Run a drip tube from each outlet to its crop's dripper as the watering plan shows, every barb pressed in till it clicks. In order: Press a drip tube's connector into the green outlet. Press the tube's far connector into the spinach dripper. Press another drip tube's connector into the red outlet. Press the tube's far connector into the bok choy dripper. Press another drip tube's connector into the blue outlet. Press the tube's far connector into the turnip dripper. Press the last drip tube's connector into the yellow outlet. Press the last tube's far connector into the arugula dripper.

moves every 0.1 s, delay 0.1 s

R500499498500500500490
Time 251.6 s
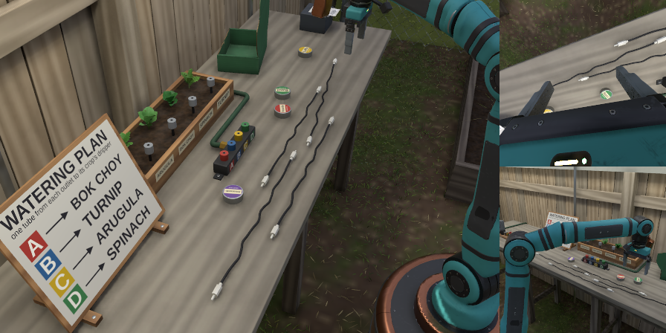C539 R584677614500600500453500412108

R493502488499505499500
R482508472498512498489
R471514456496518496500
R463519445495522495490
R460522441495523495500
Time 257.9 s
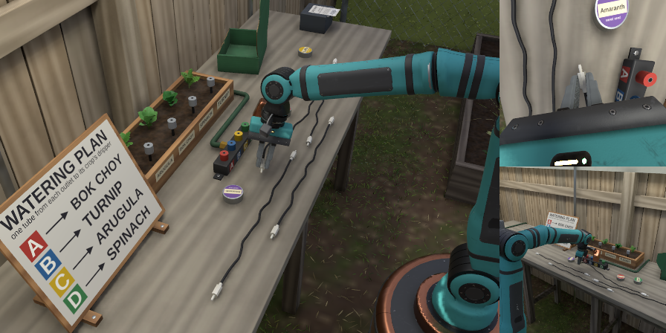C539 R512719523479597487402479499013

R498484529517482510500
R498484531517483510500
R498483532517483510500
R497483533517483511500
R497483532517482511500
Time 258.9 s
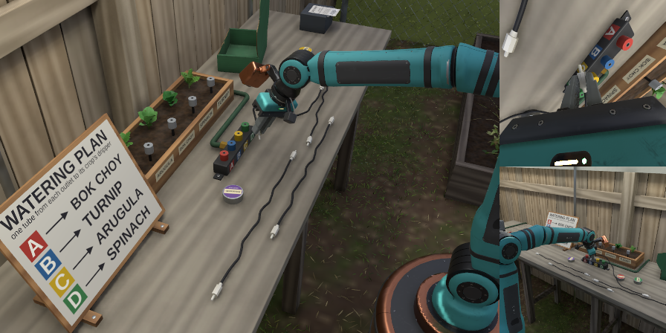C539 R509707546454588513424468444013

R492487526516482511500
R492488524516482512500
R491490522517483512500
R491492519517483512500
R490494518517483512500
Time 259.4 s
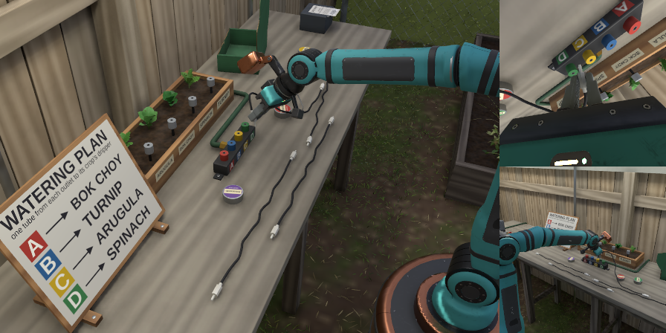C539 R505704556437576518445473421013

R490495516516483513500
R491497513515483513500
R492499511515483513500
R492500509515483513500
R493501507515483514500
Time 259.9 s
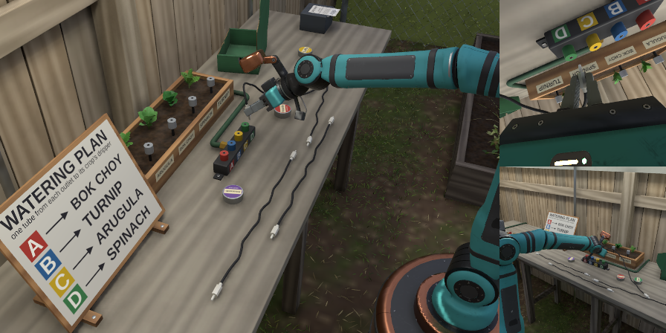C539 R501703561422561515469484406013

R495502505515483514500
R497503503514483514500
R499504502513484514500
R499502501510488510500
hold
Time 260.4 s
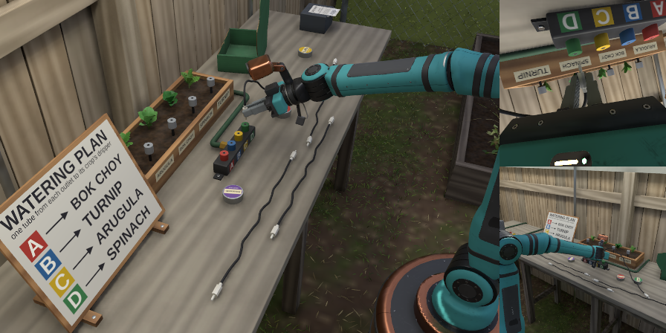C539 R499705562410544506492498400013

hold
hold
R501499499500500501500
R501499499
hold
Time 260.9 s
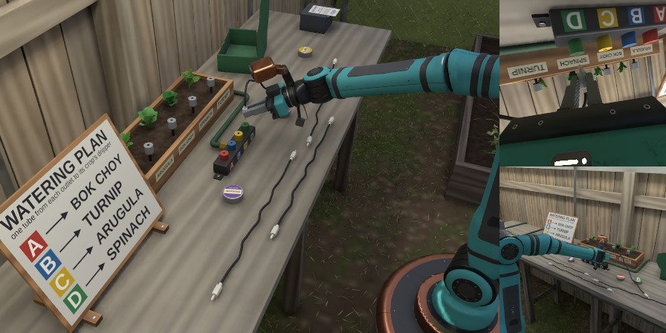C539 R499705562409541505494500400013

hold
hold
hold
hold
R501505499
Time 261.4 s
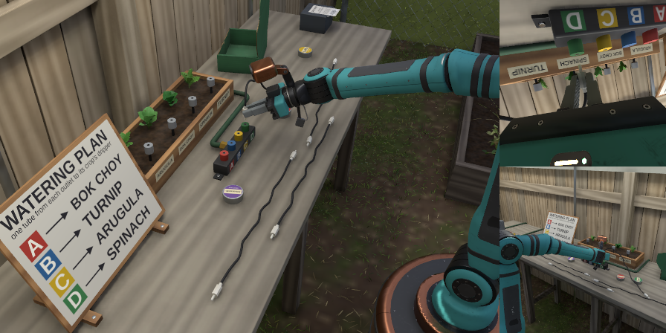C539 R499705562409541505494500400013

R501511499
R501514499
R501513499
R501511499
R501510499
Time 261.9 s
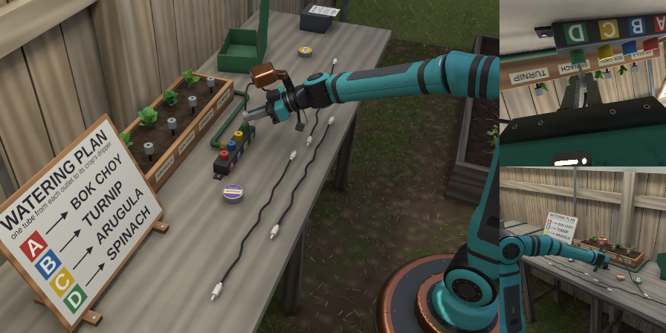C539 R499709562409541505494500400013

R501510499
R501512499
R501512499
R501513499
hold
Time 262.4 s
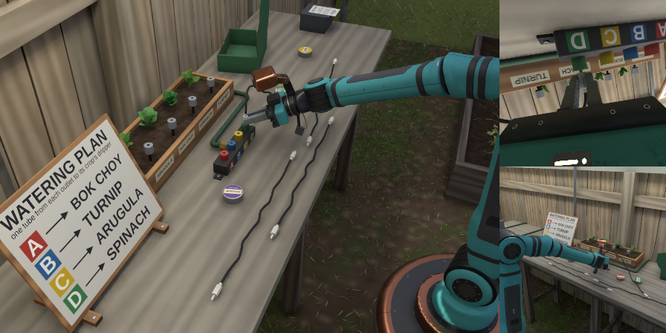C539 R499712562408539506494500400013

hold
hold
hold
R501504499
R501500499500500497515
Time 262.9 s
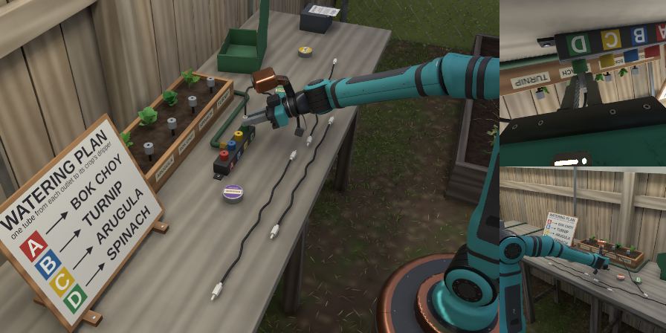C539 R499712562408539505494500400017

hold
hold
hold
hold
R501498499
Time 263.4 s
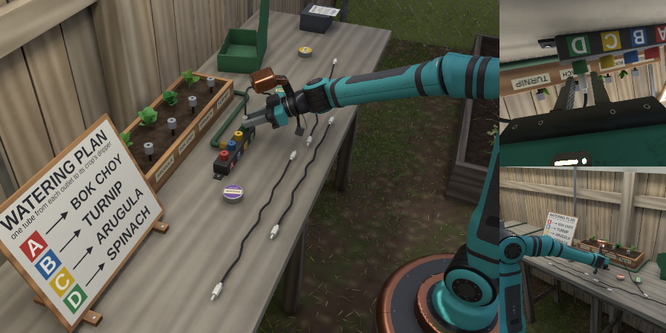C539 R499713562409541506494500400028

hold
hold
R510499499
R519498498500499499500
R528495497502495495500
R533492496504491489500
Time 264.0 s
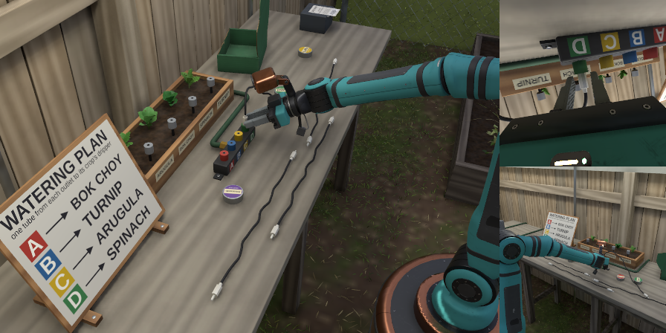C539 R503713562409542505495500400028

R538487497507488483500
R542485499508487480500
R546482503509486479500
R548482509509486479500
R548484516509486478500
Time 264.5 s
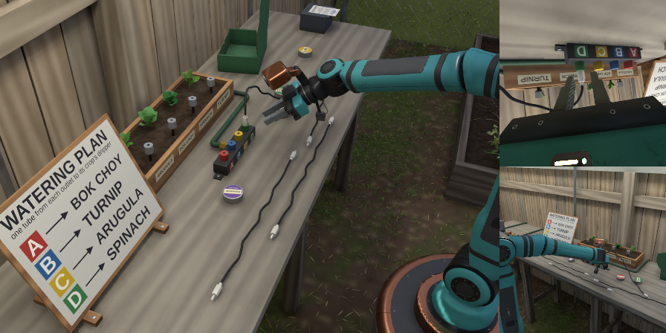C539 R518708561421561496512509401028

R548486524509487478500
R547490534509487478500
R545494542510487478500
R542499551510487478500
R539503558510487479500
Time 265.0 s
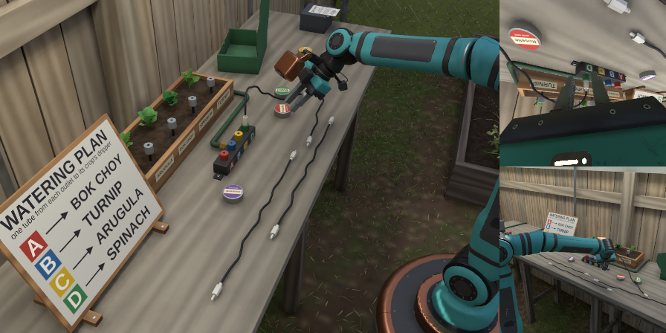C539 R538703575445583493535515408028

R536507564510487479500
R534510568510487479500
R530513569511487479500
R528514570511486479500
R525515567512486479500
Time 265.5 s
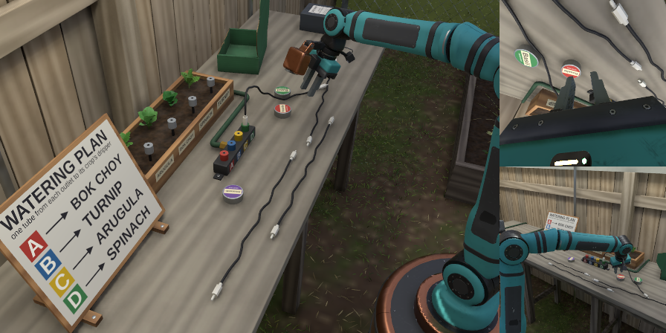C539 R550707598469595496553514417028

R523514564512486479500
R521513557512487479500
R519512551512487480500
R517511543513487480500
R514511535513486480500
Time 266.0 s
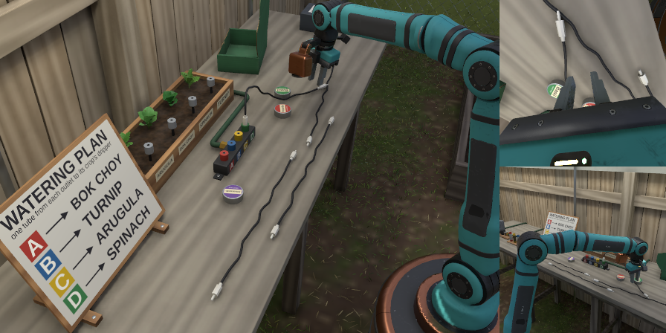C539 R559713623498600510572508431028

R511511525513486481500
R508512517512486482500
R505508509509490487500
R502504504
R501501501503498497500
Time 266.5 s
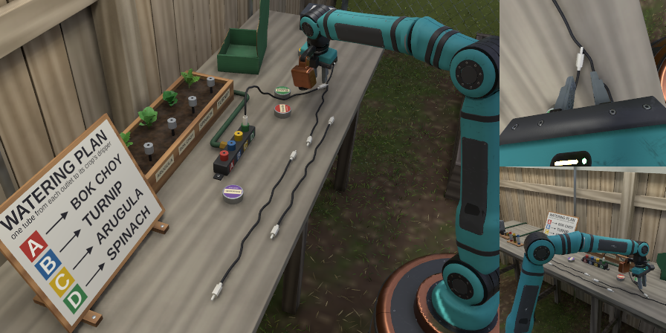C539 R563717631516596525583500444028

hold
R500499499
hold
R501499500500504500492
R502501503500511500500
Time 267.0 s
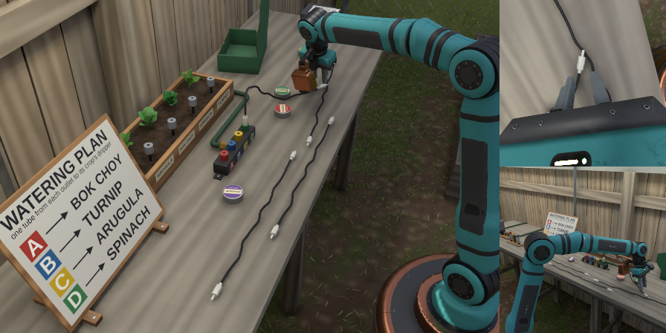C539 R563717631517595526583500444020

R503503506500519500500
R504504509500523500500
R505505509500525500500
R505504509500525500500
R505507508500521500500
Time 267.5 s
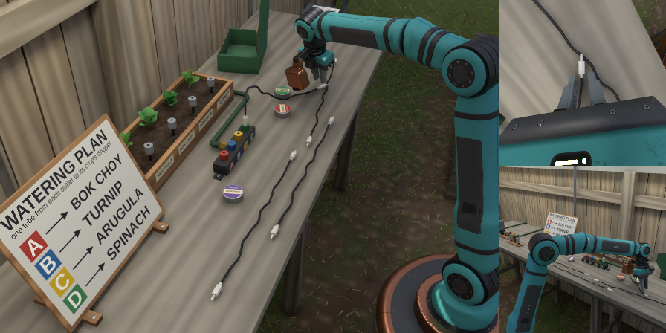C539 R564719634524595520564500423020

R505513505500514500500
R505517503
R505519501
R504518501
R503514501
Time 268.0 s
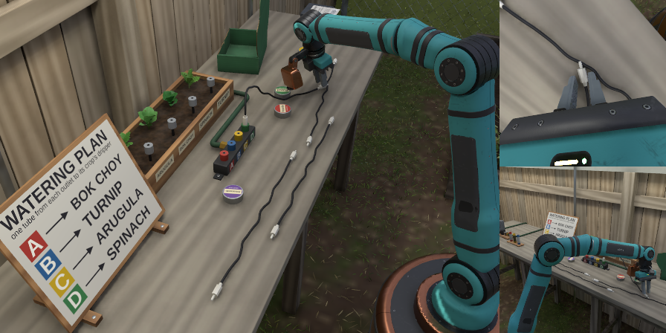C539 R566726636526595516553500416020

R502509500
hold
hold
R500500499500500500480
hold
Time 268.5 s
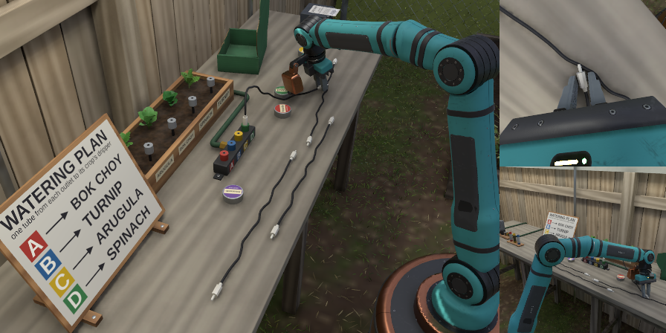C539 R567728637526595516554500416019

hold
hold
hold
hold
hold
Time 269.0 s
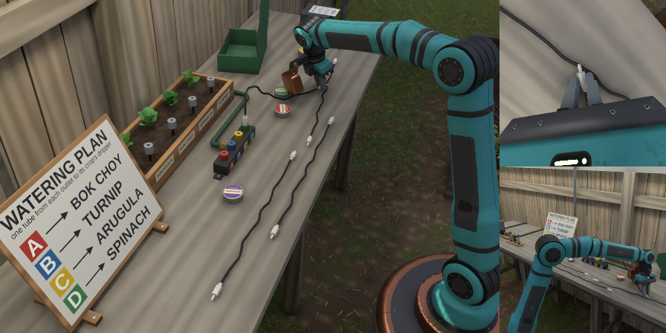C539 R567728636526595516553500415013

R500494499
R498487498500500501500
R489480491498500505500
R478474482495501511500
R464472473491502516500
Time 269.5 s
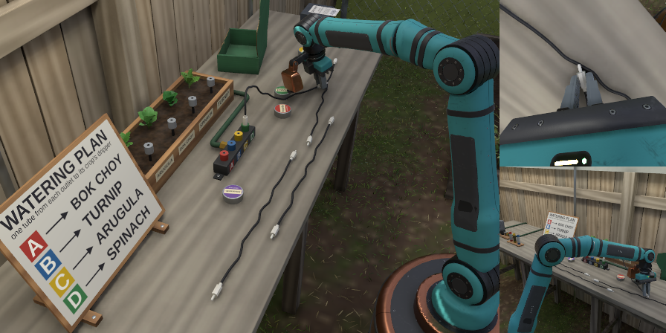C539 R564724635522596514553500415013

R453470467489503519500
R445469465488503521500
R440469464488502521500
R436469466488502522500
R434469467488502522500
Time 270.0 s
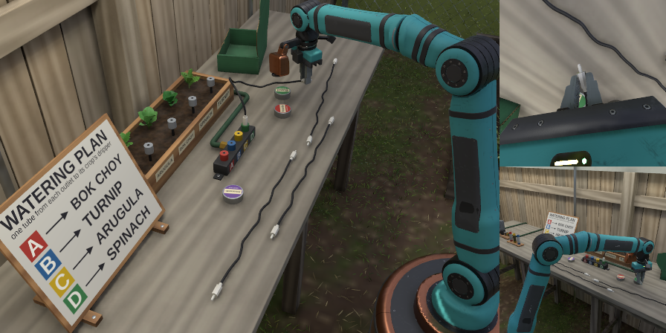C539 R543713622496600500550501413013

R432470469487502523500
R431470471487503523500
R431472472487503523500
R430473472488502523500
R431475470488502523500
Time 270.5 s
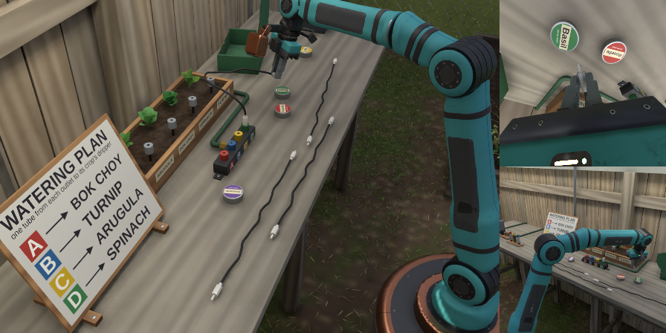C539 R516702611467593484546501411013

R431476469488502524500
R432478466488503524500
R432480463488503524500
R434481460489503523500
R436483457489502523500
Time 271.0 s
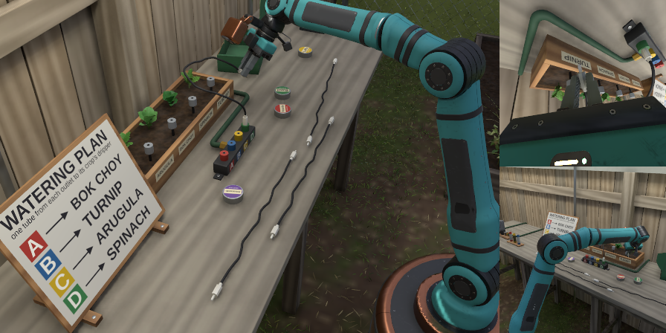C539 R489694599440575472543501410013

R439485455489502523500
R442488453488502524500
R448490454489503524500
R455493456489503523500
R465496464489503522500
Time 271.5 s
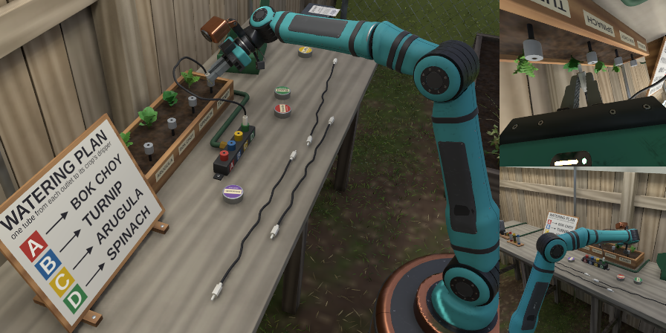C539 R468690583421552466540501409013

R475500472490502521500
R485502483493502515500
R493501491496501509500
hold
R500499498
